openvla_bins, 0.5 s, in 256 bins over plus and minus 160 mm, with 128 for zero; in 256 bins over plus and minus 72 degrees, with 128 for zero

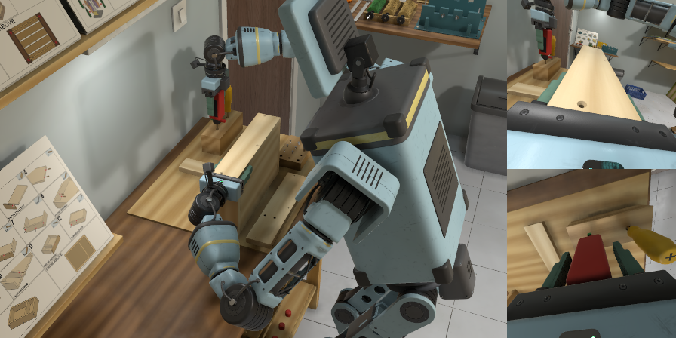R -124 -209 2208, -1 81 59, 39 -54 75, 70. L -52 -5 1874, 37 -54 76, 93 22 -30, 75. Base. Camera 1281, 0 -81 -58

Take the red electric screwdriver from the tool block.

128 129 129 128 128 128 75 128 128 128 128 128 128 150 128 128 128
